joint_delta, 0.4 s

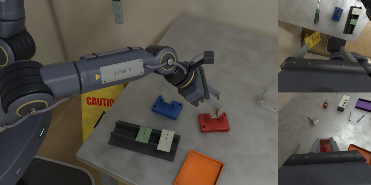R joints -38 73 2 43 -48 39 -137, 685 217 985, 68 22 -70, 32 -95 2, 35. L joints -3 4 -2 80 -20 95 -1, 399 325 1167, 0 0 -100, 0 -100 0, 110. Torso joints 496. Camera 670 -367 1663, -22 61 -76, 96 29 -4

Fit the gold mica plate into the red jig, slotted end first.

R500510491509494483516466
